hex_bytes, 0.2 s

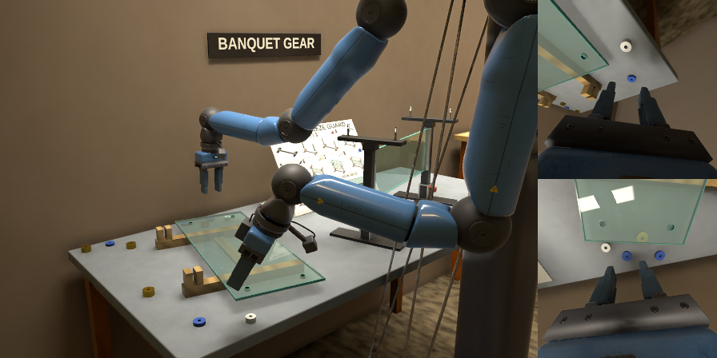R -195 420 1503, -5 100 -1, -79 -5 -61, 40. L -67 424 873, -47 87 15, -25 3 -97, 40. Base. Camera 532, -1 25 97, 100 2 0

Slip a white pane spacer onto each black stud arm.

8676BE96485280D9A292A9387948C983E8008E6929800800800
